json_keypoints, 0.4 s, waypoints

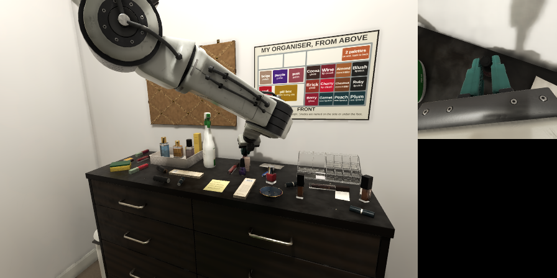R 1017 192 65, 49 50 -71, 72 -70 0, 18. Base. Camera 138 -350 361, 73 65 -22, 66 -75 -5
{"arm": {"points": [958.2, 131.4, 150.6, 1003.6, 205.1, 65.3, 1031.0, 178.4, 65.3]}, "base": [0.0, 0.0, 0.000]}

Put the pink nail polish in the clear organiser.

{"arm": {"points": [961.2, 91.2, 216.6, 1016.8, 155.8, 131.4, 1030.4, 141.1, 131.5]}}
